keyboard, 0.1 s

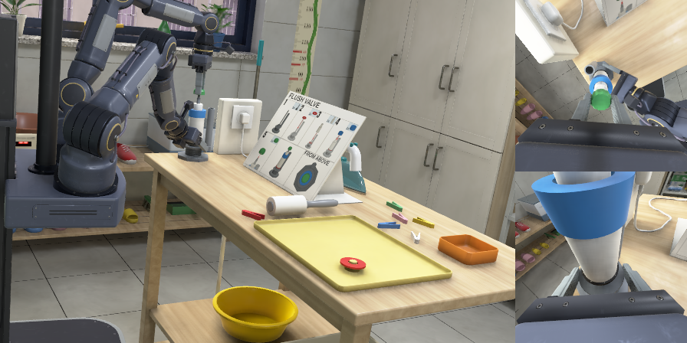R -155 523 2217, 36 55 76, 90 1 -43, 79. L -155 330 2218, 0 100 0, -10 0 -99, 37. Base. Camera 566, 3 26 97, 99 -12 0

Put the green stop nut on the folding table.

R> x11 L> r1 x10
